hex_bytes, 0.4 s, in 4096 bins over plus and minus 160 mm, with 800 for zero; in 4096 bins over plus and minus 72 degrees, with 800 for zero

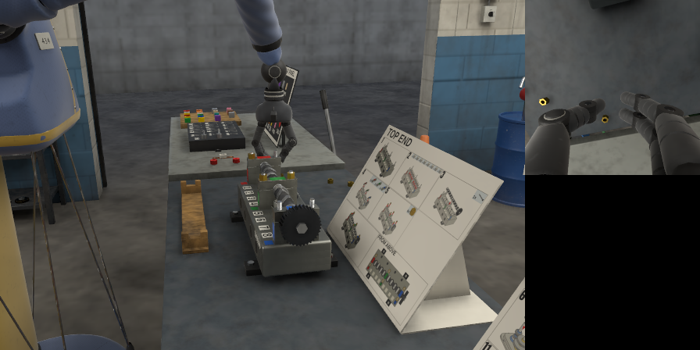R 29 413 1432, -1 100 0, -99 -1 10, 24, tips 0 -23 176, 15 23 178, -15 23 178. Base. Camera 513, -1 31 95, 100 2 0

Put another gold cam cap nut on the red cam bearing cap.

51D7489E07FE7F74CAD83800800800800800800800800800800800800
